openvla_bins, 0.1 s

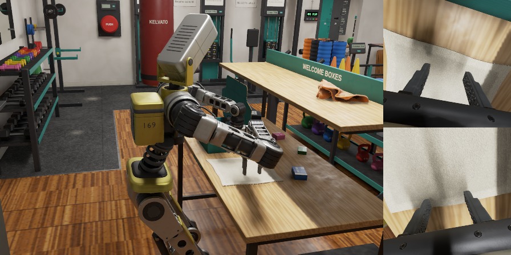R 267 195 1591, -2 95 32, 97 -6 23, 59. L 216 111 1789, -2 94 33, 96 -7 26, 60. Base. Camera 750, 2 -94 -33

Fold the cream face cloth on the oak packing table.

127 132 130 128 128 128 138 128 136 130 128 128 128 140 128 128 128
